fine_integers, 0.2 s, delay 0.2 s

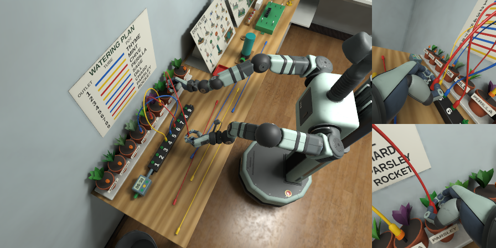R 805 -53 146, 78 54 -32, 58 -82 3, 0, tips 17 30 90, 15 47 92, 6 38 53, -9 37 47. L 656 179 116, 86 -45 -25, -47 -88 -3, 2, tips 15 -28 90, 15 -47 91, 5 -38 53, -8 -36 47. Base. Camera 556 682 1151, 10 -47 -88, -98 -19 -1
80509,-5278,14551,-21966,-7259,-15999,50,1719,2969,9003,1541,4730,9166,562,3827,5251,-886,3660,4705,65589,17934,11649,22105,-5736,17278,187,1465,-2798,9041,1546,-4719,9131,542,-3771,5287,-831,-3592,4734,0,0,0

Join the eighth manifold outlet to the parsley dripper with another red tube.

80331,-5095,12900,-22335,-8255,-16460,0,1831,4932,7765,2040,2775,7620,563,3831,5245,-885,3657,4713,65594,17990,11659,22108,-5734,17274,0,1524,-3474,8765,1674,-4009,8724,541,-3725,5319,-825,-3515,4759,-13,-2,0
